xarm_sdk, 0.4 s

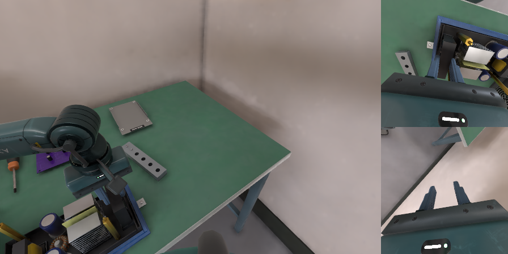R 305 -412 1070, 41 -1 -91, 89 22 40, 43. L 309 213 902, -1 0 -100, -65 76 0, 24. Base. Head 6 41. Camera 113 8 1299, 76 8 -65, 10 -99 0
right.set_servo_cartesian([305.4, -411.8, 1070.0, 156.1, 5.7, 101.2])
right.set_gripper_position(336)
left.set_servo_cartesian([309.5, 212.8, 901.7, -180.0, -0.4, -139.6])
left.set_gripper_position(188)
base.move(0.0, 0.0, 0.0)
head.move(5.8, 40.6)

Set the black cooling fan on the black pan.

right.set_servo_cartesian([305.6, -411.7, 1070.0, 156.2, 5.7, 101.2])
left.set_servo_cartesian([309.4, 212.8, 899.7, -180.0, -0.4, -139.1])
left.set_gripper_position(272)
base.move(-0.1, -0.1, 0.0)
